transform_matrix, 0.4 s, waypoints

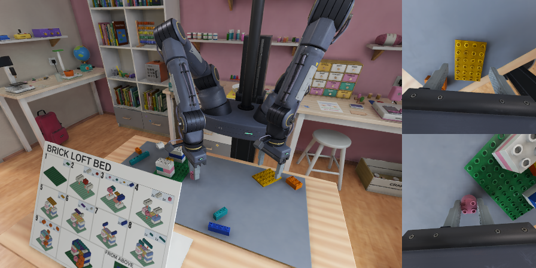R 474 -86 38, 1 1 -100, -64 -77 -1, 29. L 359 175 56, 0 0 -100, -63 -78 0, 77. Base. Camera 994 162 557, -79 -33 -51, -39 92 0
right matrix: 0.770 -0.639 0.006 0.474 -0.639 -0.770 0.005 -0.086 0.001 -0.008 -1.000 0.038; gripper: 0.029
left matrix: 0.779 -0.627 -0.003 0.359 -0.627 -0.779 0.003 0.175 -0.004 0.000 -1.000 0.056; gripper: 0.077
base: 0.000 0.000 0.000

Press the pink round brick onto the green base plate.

right matrix: 0.879 -0.477 0.004 0.466 -0.477 -0.879 0.003 -0.106 0.002 -0.005 -1.000 0.066; gripper: 0.000
left matrix: 0.779 -0.627 -0.003 0.359 -0.627 -0.779 0.002 0.175 -0.004 0.000 -1.000 0.056
